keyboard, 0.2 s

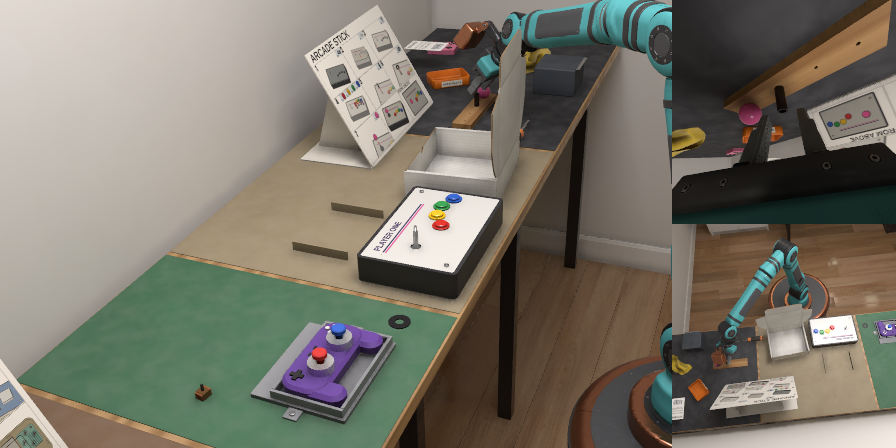R 309 760 1999, -39 77 51, -79 0 -61, 34. Base. Camera 1680, -4 49 87, 100 8 0

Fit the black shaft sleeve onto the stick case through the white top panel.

> a1 f14 w2
